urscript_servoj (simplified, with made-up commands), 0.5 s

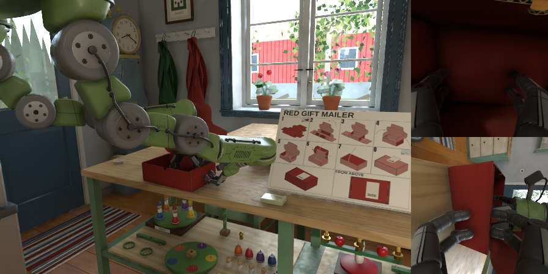R joints 23 23 40 15 111 -133 -63, 577 -176 54, 2 92 -39, -1 39 92, 32, tips 18 -22 132, 18 26 131, -18 25 131, -18 -19 129. L joints -31 34 37 23 36 -113 -21, 584 -98 17, 1 0 -100, -1 100 0, 113, tips 18 64 147, 18 -65 146, -18 -68 146, -18 62 147. Torso joints 707. Base. Camera -316 -735 403, 83 51 -21, 52 -86 -3
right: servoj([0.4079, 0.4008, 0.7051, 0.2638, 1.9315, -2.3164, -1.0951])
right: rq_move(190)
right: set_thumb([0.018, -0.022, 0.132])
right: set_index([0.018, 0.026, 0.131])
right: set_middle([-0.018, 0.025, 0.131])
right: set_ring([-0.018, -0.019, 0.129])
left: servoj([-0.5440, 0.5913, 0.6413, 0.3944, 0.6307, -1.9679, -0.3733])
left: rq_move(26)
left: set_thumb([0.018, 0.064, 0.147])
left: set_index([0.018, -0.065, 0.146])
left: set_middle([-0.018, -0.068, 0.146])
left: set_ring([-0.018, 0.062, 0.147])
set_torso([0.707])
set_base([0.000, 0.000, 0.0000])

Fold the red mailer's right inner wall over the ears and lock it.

right: servoj([0.3933, 0.4358, 0.6462, 0.2576, 1.9080, -2.2967, -1.1201])
right: rq_move(219)
right: set_thumb([0.018, -0.021, 0.131])
right: set_index([0.018, 0.017, 0.130])
right: set_middle([-0.018, 0.017, 0.129])
right: set_ring([-0.018, -0.026, 0.135])
left: servoj([-0.5394, 0.6099, 0.5992, 0.3846, 0.6365, -1.9337, -0.3988])
left: rq_move(1)
left: set_thumb([0.018, 0.065, 0.146])
left: set_index([0.018, -0.078, 0.143])
left: set_middle([-0.018, -0.069, 0.146])
left: set_ring([-0.018, 0.064, 0.148])
set_torso([0.705])
set_base([0.000, 0.000, 0.0002])
